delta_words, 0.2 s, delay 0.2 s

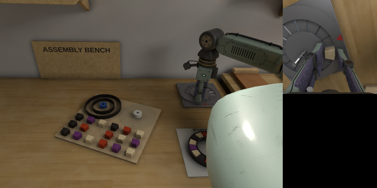R 260 505 731, 0 100 0, -35 0 -94, 29. Base. Camera 543, 2 57 82, 100 -3 0

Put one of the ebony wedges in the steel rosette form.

R up 9 near 1 ccw 1 B500500500
